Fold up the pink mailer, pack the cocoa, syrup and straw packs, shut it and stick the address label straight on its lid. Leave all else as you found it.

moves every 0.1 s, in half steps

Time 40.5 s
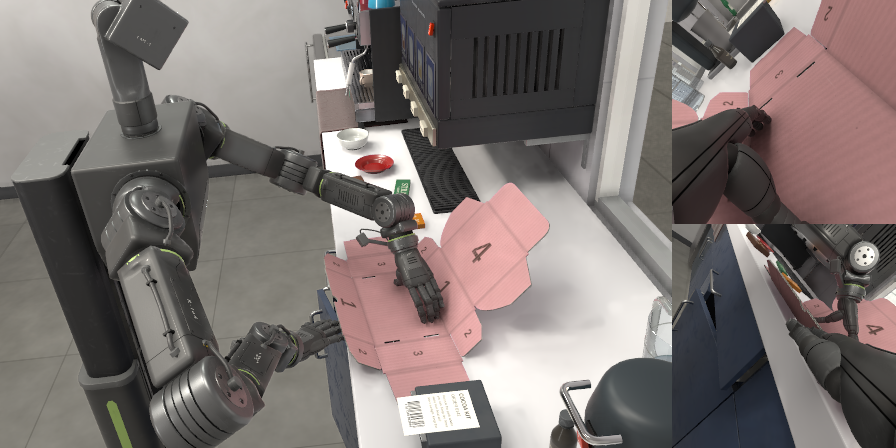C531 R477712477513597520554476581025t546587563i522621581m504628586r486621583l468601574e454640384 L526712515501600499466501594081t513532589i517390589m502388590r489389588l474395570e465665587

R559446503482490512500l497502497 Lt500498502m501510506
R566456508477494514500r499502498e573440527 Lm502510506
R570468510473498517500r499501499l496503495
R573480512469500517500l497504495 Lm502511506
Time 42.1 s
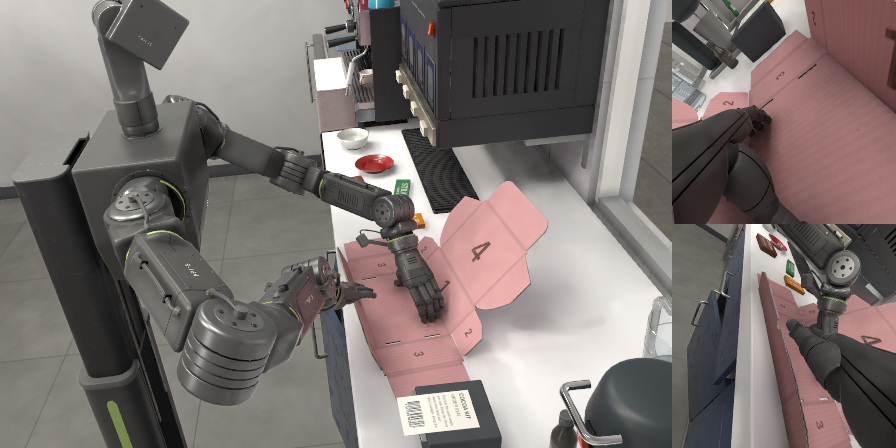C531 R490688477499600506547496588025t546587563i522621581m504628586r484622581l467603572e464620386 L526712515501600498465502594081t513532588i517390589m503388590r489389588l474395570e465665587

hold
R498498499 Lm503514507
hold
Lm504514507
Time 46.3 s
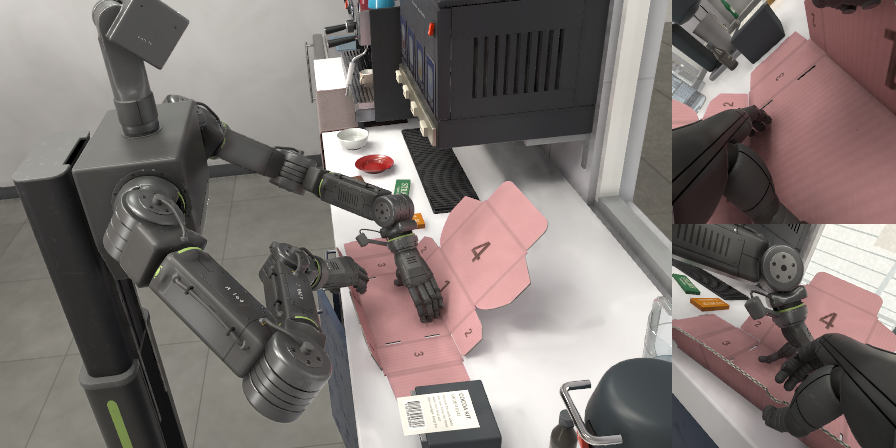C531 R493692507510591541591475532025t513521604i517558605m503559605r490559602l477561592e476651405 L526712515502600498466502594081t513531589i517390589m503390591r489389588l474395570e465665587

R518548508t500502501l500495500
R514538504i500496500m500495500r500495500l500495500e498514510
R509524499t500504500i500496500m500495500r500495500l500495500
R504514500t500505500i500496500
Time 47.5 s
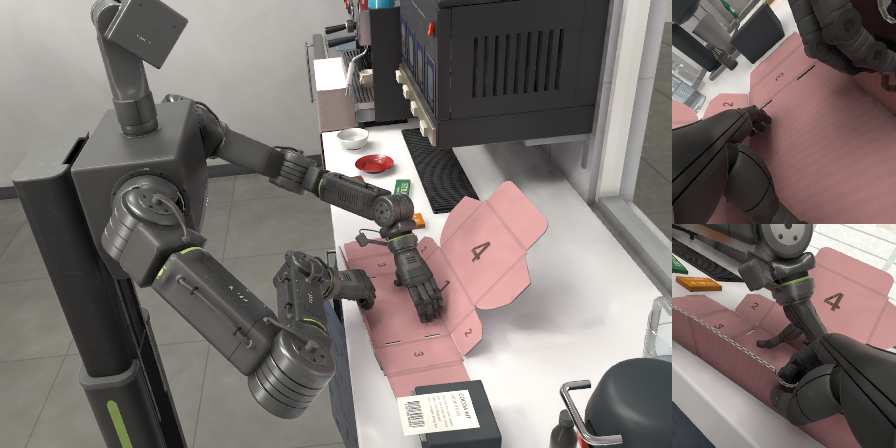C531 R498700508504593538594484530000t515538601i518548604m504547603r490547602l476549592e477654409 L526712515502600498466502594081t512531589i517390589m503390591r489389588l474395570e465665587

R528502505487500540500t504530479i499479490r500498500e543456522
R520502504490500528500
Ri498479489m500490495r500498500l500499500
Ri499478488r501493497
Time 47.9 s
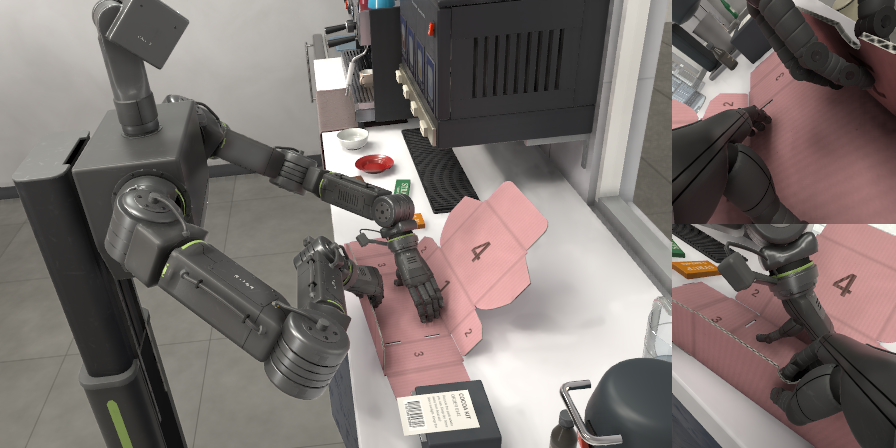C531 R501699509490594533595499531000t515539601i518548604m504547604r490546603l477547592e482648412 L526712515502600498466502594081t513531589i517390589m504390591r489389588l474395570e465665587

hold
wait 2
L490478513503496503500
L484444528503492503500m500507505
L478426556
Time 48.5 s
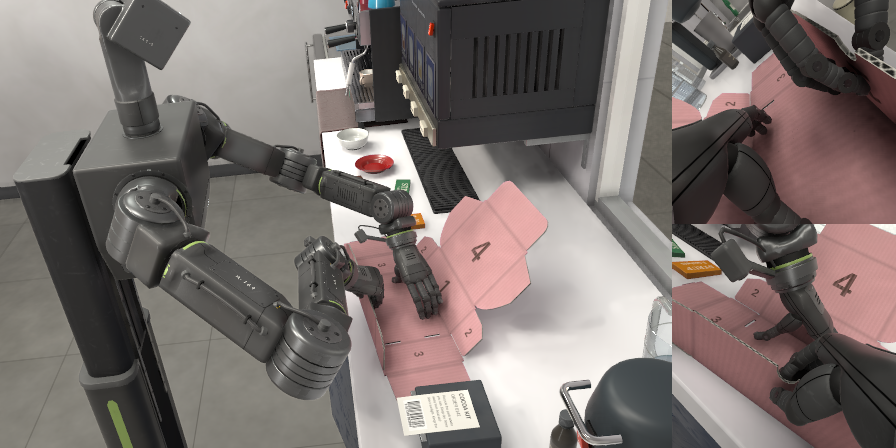C531 R502700509490594533595499531000t516538601i518548604m504546604r490545602l477546592e482648412 L525708517501600499465501593081t515529591i517390589m503396595r489389588l474395570e464664590

Rt502529480 L474434582t499501498m500496497
L471456605t498502497m500494495
R497506503 L472474618t498502498m500494496
R505506513 L472484623
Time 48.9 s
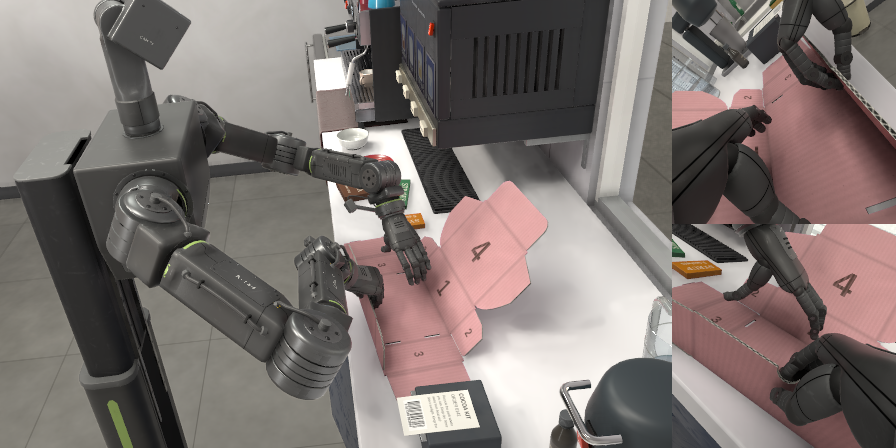C531 R501699509490594533595499531000t515538601i518548604m504546604r490545602l477546592e482648412 L521699533501600499463501593081t514530589i517390589m503391591r489389588l474395570e457659603

R516506524 L471486625e441464573
R523506532499500502500 L475488620501496503500e444462565
R525506534 L480488613503494503500
R518508525t502528480i498477487 L491486594504484506500
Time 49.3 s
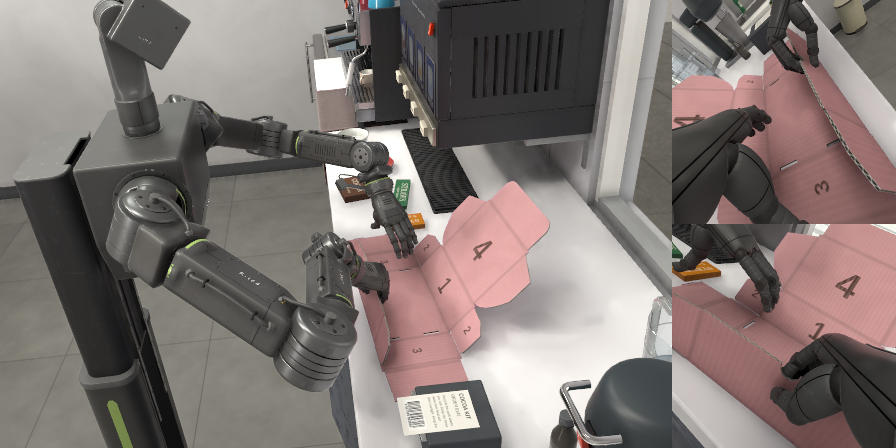C531 R505700513489594533595500531000t515539600i518548604m504546604r490543601l477546592e485648416 L516697554500600500461500592081t513531589i517390589m503390591r489389588l474395570e447653615

R507512514 L499484574508476508500
Rt501527481i498476486r500497499 L507482555509468510500
L515480546511464511500
Rt500526483i498475486m500490495 L520482541512462512500
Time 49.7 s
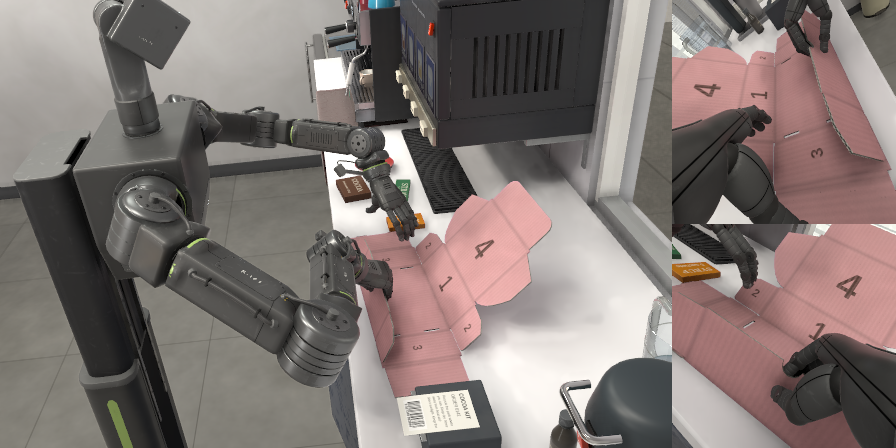C531 R506701515489594533595500530000t516540600i518549605m504546604r490543602l477546592e486649418 L517694566494600504446493584081t513531589i517390589m503390591r489389588l474395570e444649619

Rr500498499 L520482539512460512500
L519482538512460512500
L519480538512460512500
L519482538512460512500
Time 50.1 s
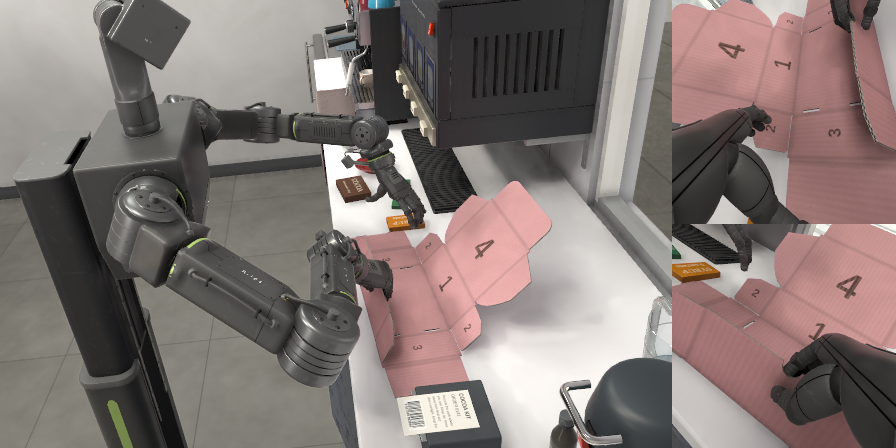C531 R506701515489594533595500530000t516540600i518549605m505546604r490543602l477546592e486649418 L520691573485598509428483567081t513531589i517390589m503390591r489389588l474395570e445646619

L520482539512460512500e520478498
L520482539512462512500e522468500
L520482539512462512500e523464501
Rt499525483i498474485r501499499 L519482538512460512500e524464499
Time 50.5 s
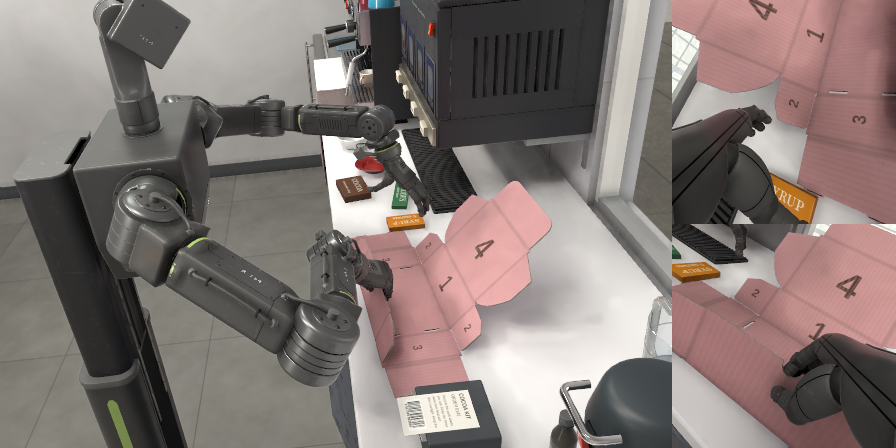C531 R506701515489594533595500530000t516540600i518549605m505546604r490543602l477546592e486649418 L524688581475596511416473547081t513531589i517390589m503390591r489389588l474395570e449642619

L517482537511462511500e522466499
L511486526508474508500
Rt499525484r500497498 L505492513
hold
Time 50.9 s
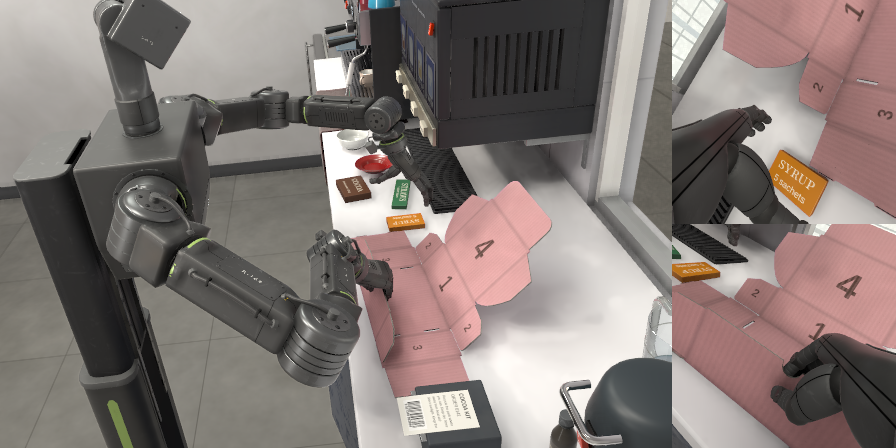C531 R506701515489594533595500530000t516540600i518549604m505546604r490543601l477546592e486649418 L526685586468594510411466529081t513531589i517390589m503390591r489389588l474395570e452637619

hold
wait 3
L500502500
Rt498524485m500490494r501498499
hold
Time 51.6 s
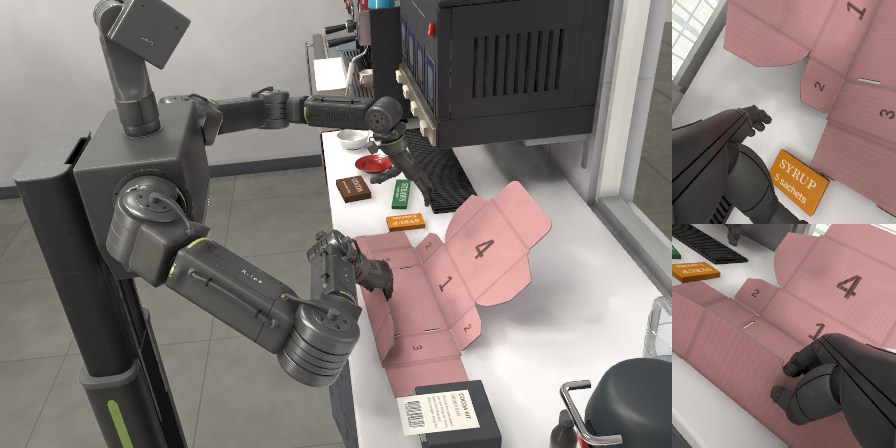C531 R506701515489594533595500530000t516540600i518549604m506546604r490543601l477546592e486649418 L526685586468594510411466529081t513531589i517390589m503390591r489389588l474395570e452637619

hold
hold
Lt509493505i501498499m500498500
Lt537470509i502496498m500496500r500498499
Lt554441499i504493495m500488498r498495498l498500500
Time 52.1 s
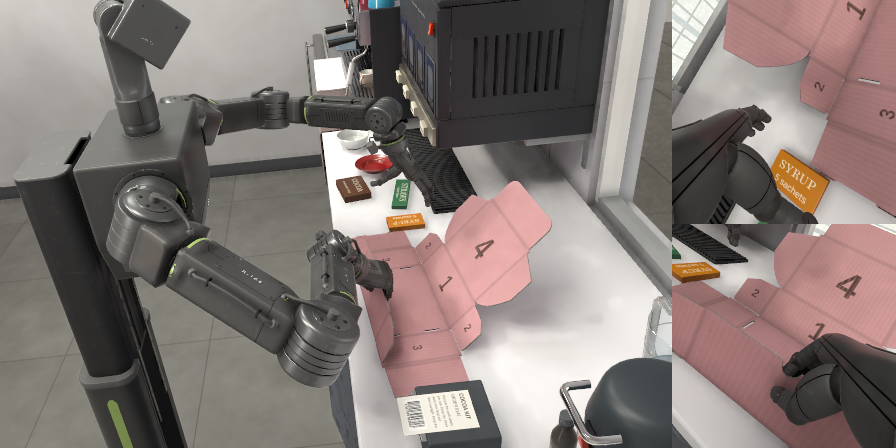C531 R506701515489594533595500530000t516539600i518549604m506546604r491543601l477546592e486649418 L526685586468594510411466529081t526523595i518388588m503387591r489389587l474395570e452637619

Rt497524485i498474484m498489493r500499500 Lt545418480i504492493m500485495r497491496l495501501
Lt507414466m500488495r496492496l493502502
Lt483437471i501496497
Rr500497499 Lt478467484r499498499
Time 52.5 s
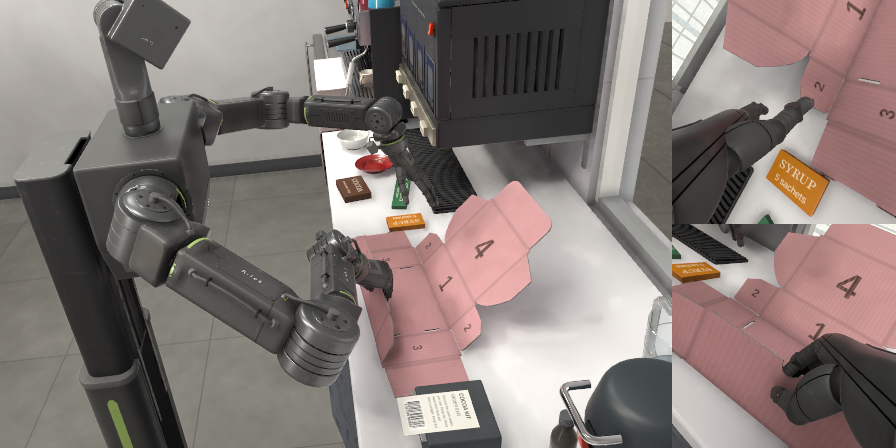C531 R506701515489594533595500530000t516539600i518549604m505546604r490543601l477546592e486649418 L526685586468594510411466529038t564426568i522380581m503372586r485379583l467396571e452637619

Lt485487494
L500504496500502500500t491495500i500500499
L508534482500514500500r500499499e515502489
L517566464500528500500t497499501r500499498e530512476
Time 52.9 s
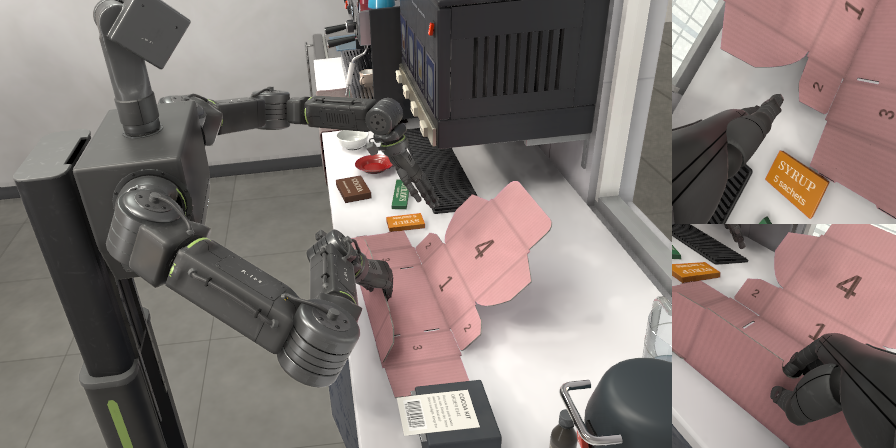C531 R506701515489594533595500530000t515539600i518549604m505546604r490543601l477546592e486649418 L527687585468594511411466532025t548413563i522380583m503371586r485378582l466397572e453638619

L520582454500536500500t499499500i500499499
L513578453501538498500i500498498
L488542462501532498500t501500500r500499499
L460504472501524498500i501498498r500499499
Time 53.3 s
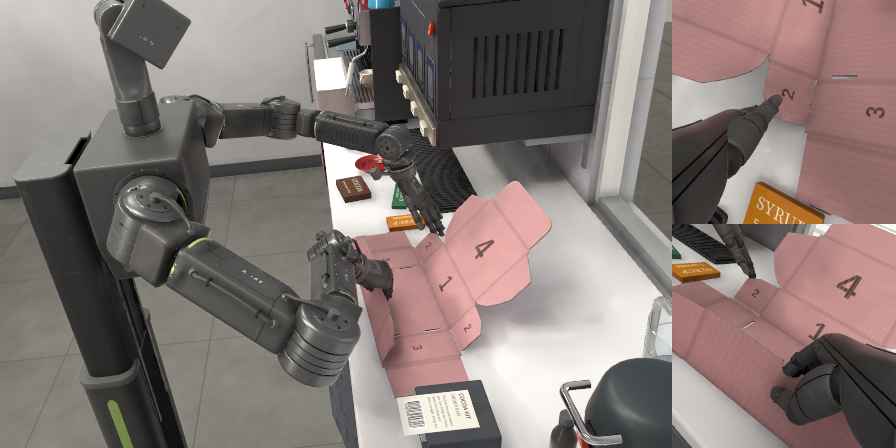C531 R507701515489594533595500530000t516539600i518549604m505546604r490543601l477546592e486649418 L529700577471594518420466550025t547413563i520379581m503371586r485379583l466397572e457642614

L444478474500520500500i503500500r500499498
Rt497524485i498473483r500499500 L435472468499520502500t499500500i507501501r500498498
L441474455501522503500i509502503
L450476444503524503500i509502502r500499498
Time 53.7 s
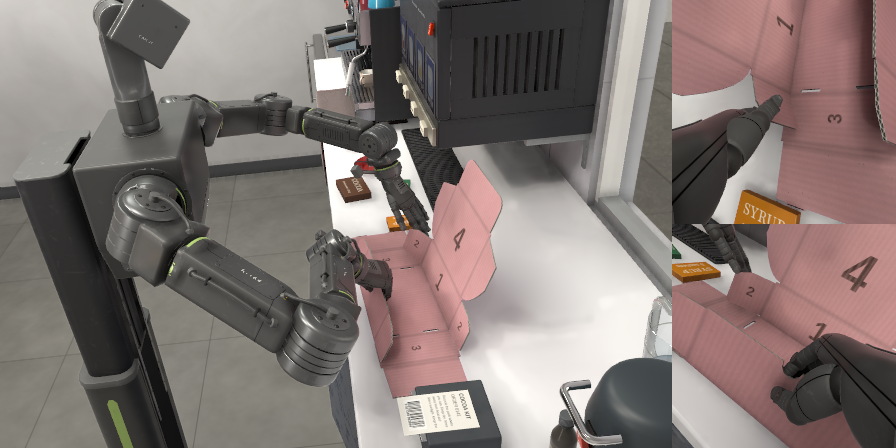C531 R506701515489594533595500530000t515539600i518549604m505545604r490543602l477546592e485649418 L520696573475595520426468559025t547413563i519380582m503371586r485378582l466397572e452640618

Rr500500499 L468478437501524503500i506500500r500499498e517492492
L481484431501524503500i506500498e531488483
L497496429499524502500i506499498r500498498e541490474
Rr500497499 L511506429499526502500i505499497
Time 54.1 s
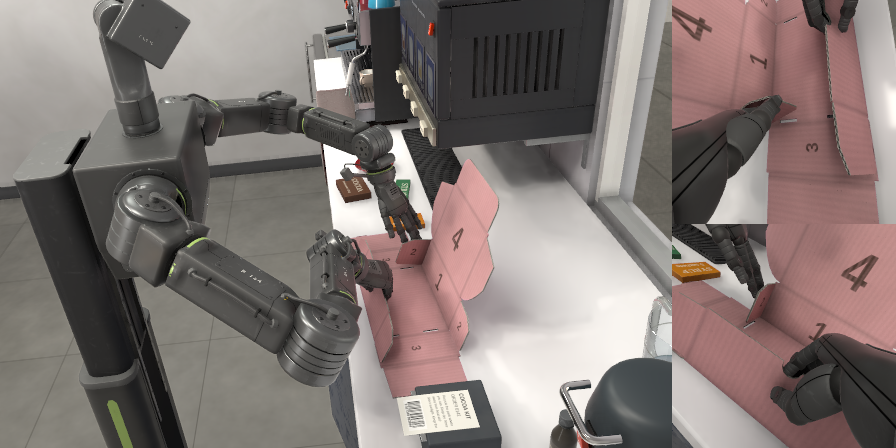C531 R506701515489594533595500530000t515539600i518549604m505545604r490543601l477546592e486649418 L516693561477594525435466568023t547413563i525382585m502372587r486379583l466397572e456638616

L527518437499528502500i500497496r500499498
L537524448500528500500i497497496m502499499r500499498
Rr501499500 L529520467i496497497r500500499
L509508489i498497497r499500500
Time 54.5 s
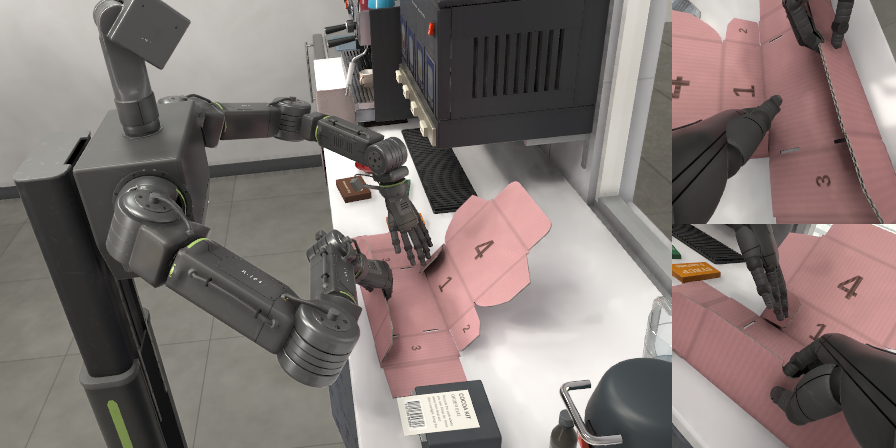C531 R506701515489594533595500530000t515539600i518549604m505545604r490542601l477546592e486649418 L521696551481594528447466578024t547413563i523382584m504372587r485378581l466397572e464641608

L473494528500498500500m501499499r500501501
L440484564500494500500i500498497
L418478587500490500500i500498497m500499499
L409476592500490500500
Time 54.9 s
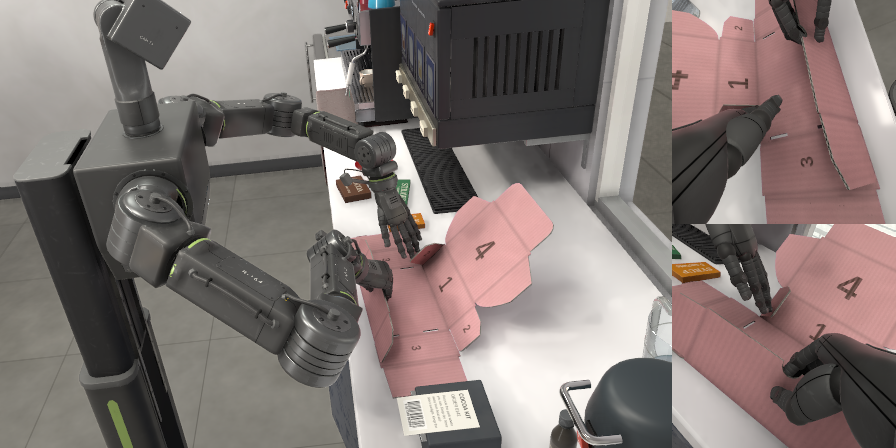C531 R506701515489594533595500530000t515539600i518549604m505545604r491543602l477546592e486649418 L513694560481594528445466576025t547413563i523380582m505371585r485379582l466397572e456639616

L402480587i500499498m499500500
L397484580499496502500
L393486574
L390488569499498502500
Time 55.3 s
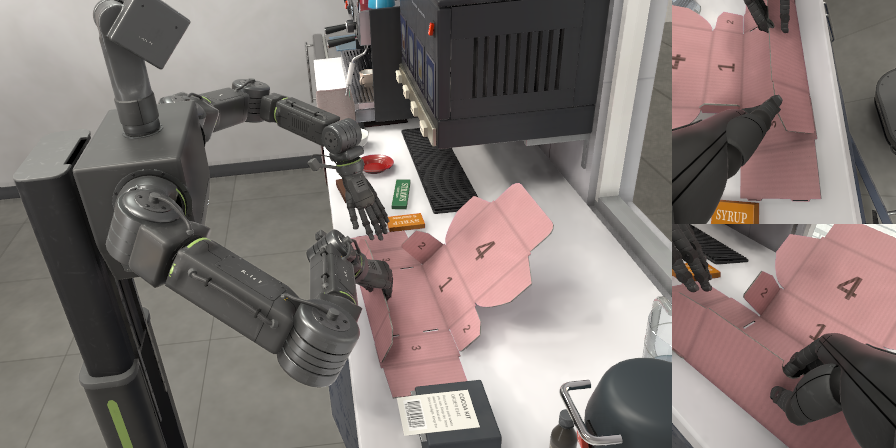C531 R506701515489594533595500530000t515539600i518549604m505545604r491543602l477546592e486649418 L496691574480594527443467575025t547413563i523381583m504371585r485379582l466397572e436632628

L389498546499494502500
L390510519501490503500
L395522486501486503500
L410526462501482503500
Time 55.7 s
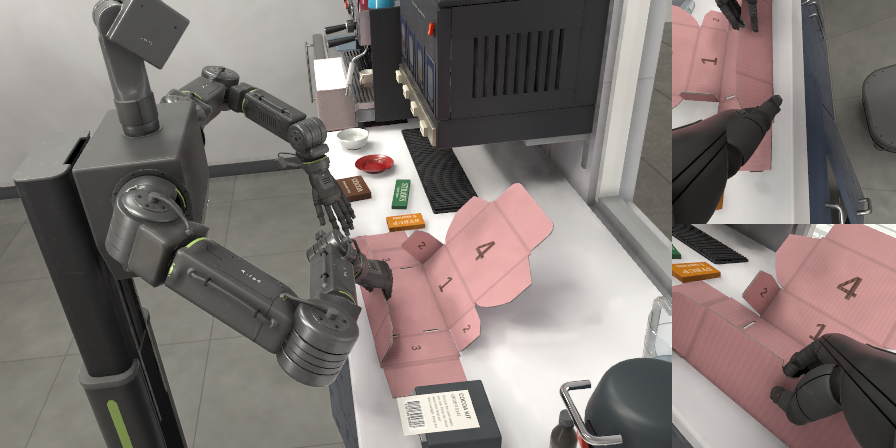C531 R506701515489594533595500530000t515539600i518549604m505545604r491543602l477546592e486649418 L476693579479594526439467572025t547413563i523381583m504371585r485379582l466397572e418625632

L449524446499480502500
L493516445500480500500
L537508464500486500500
L563504485e557524489
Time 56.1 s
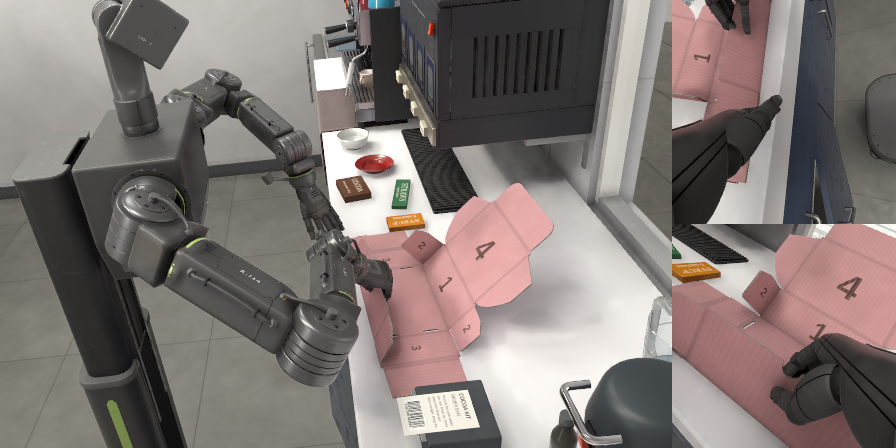C531 R506701515489594533595500530000t515539600i518549604m505545604r491543602l477546592e486649418 L472696571475594524431466564025t547413563i523381583m504371585r485379582l466397572e422629632

L575500497500502500500
L578500496500508500500
L577498487500514500500
L577496478502518501500r498499500
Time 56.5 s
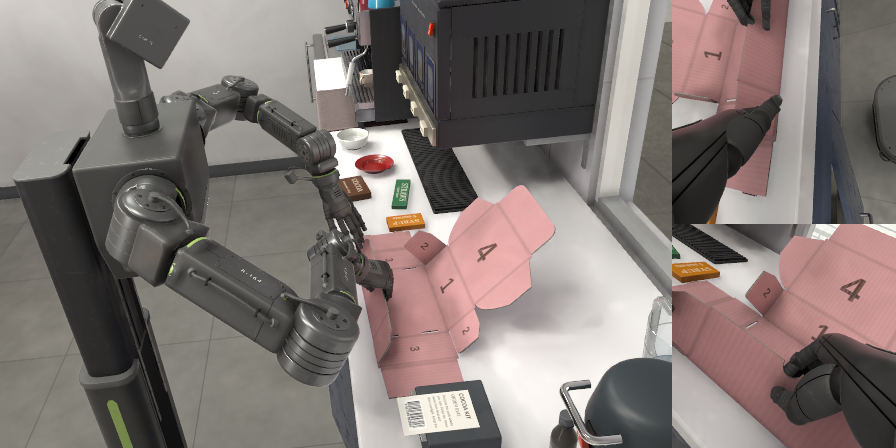C531 R507701515489594533595500530000t516540600i518549604m505545604r491542602l477546592e486649418 L486696570476594524434466567025t547413563i523381583m504371585r488383586l466397572e432633629

L570492462507522505500
Rt497523486i498473484m499491495r500499499 L561488448511526509500r496494494e599514455
L548488433512528507500r495492490e601498452
L534490425509528504500e595482451
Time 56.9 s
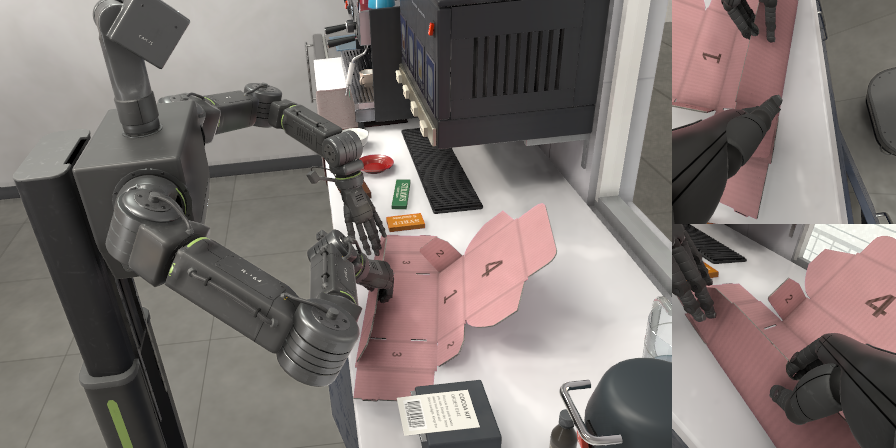C531 R507701515490594533595500530000t517540600i517550605m503543603r491541601l477546592e486649418 L497694562476592532446460574024t547413563i523381583m504372587r487385589l466397572e448635622

Rt495523485i498472483m501494496r500498499 L516494422504528502500m499498498r495491489e580474456
L499498426502524501500i500499498r495490488e562482461
Rt494524485i498471483m501496498 L494500447500516500500i500498497r496490487e540492471
Rt494525484r500501500 L495500476r502487485
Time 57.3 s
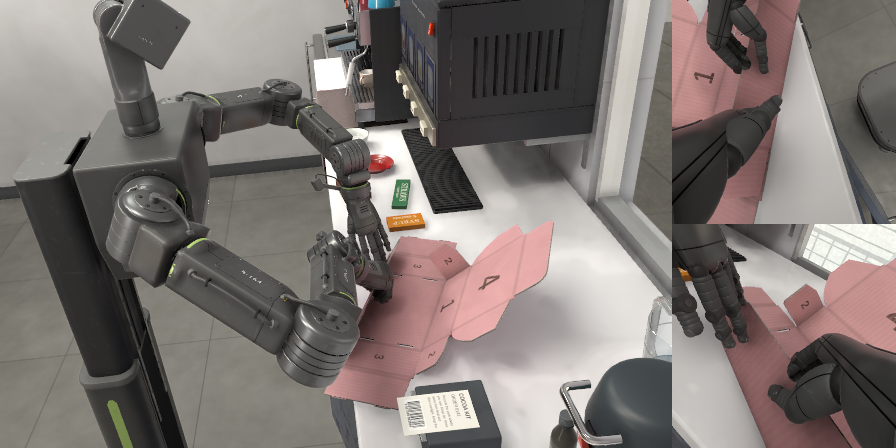C531 R507701514490594533596500530000t518539601i517550605m504542602r491539600l477546592e485649418 L498694550480591537457458580025t547413563i522381584m503370585r483384588l466397572e459632615

L503496529493498497500m500501501r500490486
L504492573488490493500r498490486
L494492595484484491500r496493488
L477498595483478489500r497497494
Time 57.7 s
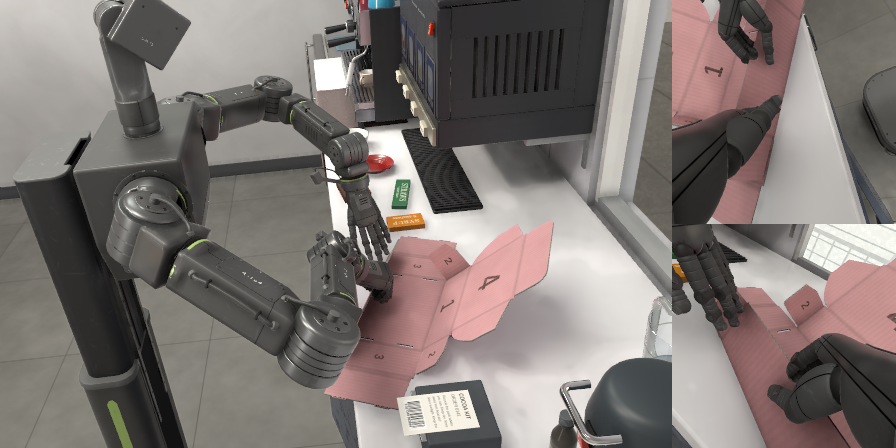C531 R506701514489594533595500530000t519539601i517550604m504541602r491540600l477546592e485649418 L499693559482593531452464580025t547413563i522381583m503371586r484375578l466397572e451631621

R497508503 L459508576484474487500r501501501
Rt493526483i498473484m500498499r500499500 L443516558484470487500r502503503
L434522548484468487500r502502503
L430526542484466487500
